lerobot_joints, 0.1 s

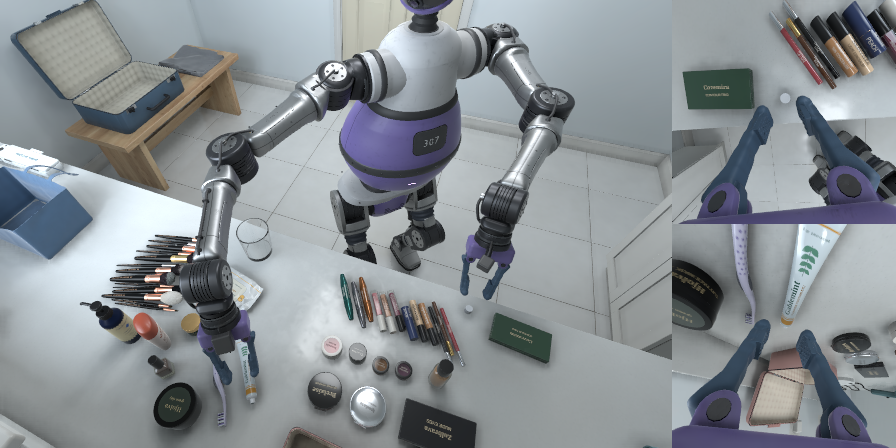R joints 68 69 -61 55 85 -64 -10, 576 -682 68, 47 -5 -88, 12 99 1, 35. L joints 88 -15 -92 44 -100 66 25, 615 -158 71, 33 -24 -91, -60 -80 0, 32. Torso joints 227. Camera 841 -570 771, -58 22 -78, 39 92 -3
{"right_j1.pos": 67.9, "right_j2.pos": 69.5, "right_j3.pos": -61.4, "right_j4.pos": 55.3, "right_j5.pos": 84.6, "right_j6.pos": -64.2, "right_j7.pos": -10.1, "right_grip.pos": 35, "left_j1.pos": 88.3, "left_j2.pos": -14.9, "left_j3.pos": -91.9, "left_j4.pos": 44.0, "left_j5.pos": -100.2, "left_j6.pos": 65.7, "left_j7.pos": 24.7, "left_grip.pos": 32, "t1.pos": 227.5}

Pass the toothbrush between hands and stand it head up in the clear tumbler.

{"right_j1.pos": 68.3, "right_j2.pos": 73.6, "right_j3.pos": -60.4, "right_j4.pos": 58.1, "right_j5.pos": 85.1, "right_j6.pos": -67.3, "right_j7.pos": -5.9, "right_grip.pos": 32, "left_j1.pos": 90.4, "left_j2.pos": -12.8, "left_j3.pos": -91.1, "left_j4.pos": 48.4, "left_j5.pos": -99.6, "left_j6.pos": 67.7, "left_j7.pos": 26.7, "left_grip.pos": 32, "t1.pos": 227.4}
